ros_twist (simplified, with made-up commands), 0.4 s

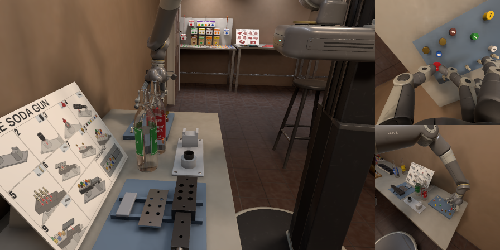R 636 -232 79, 3 6 -100, 38 92 7, 4, tips 0 -15 175, 30 107 169, 0 12 177, -30 108 169. Base. Camera 298 879 451, 15 -91 -39, -98 -17 2

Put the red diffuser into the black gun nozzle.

twist: {linear: {x: -0.185, y: 0.109, z: 0.089}, angular: {x: 0.00, y: 0.00, z: 0.03}}
gripper: {position: 0.000}
thumb: {thumb_x: 0.000, thumb_y: 0.000, thumb_z: 0.000}
index: {index_x: 0.000, index_y: -0.018, index_z: 0.009}
middle: {middle_x: 0.000, middle_y: 0.000, middle_z: 0.000}
ring: {ring_x: 0.000, ring_y: -0.018, ring_z: 0.009}
cmd_vel: {linear: {x: 0.000, y: 0.000}, angular: {z: 0.000}}
